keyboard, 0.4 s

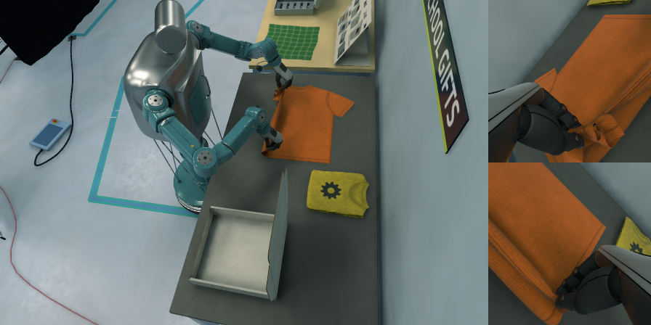R -40 1170 889, -31 95 7, 93 31 -19, 0, tips 15 40 125, 22 51 126, 6 50 126. L 38 1116 1202, -17 98 8, -91 -18 38, 0, tips 14 -37 125, 23 -51 126, 4 -50 126. Base. Camera 1230, -11 82 57, 99 13 0

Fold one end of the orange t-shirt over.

R> d15 f3 s3 i1 j4 L> d36 f10 s6 q10 j2
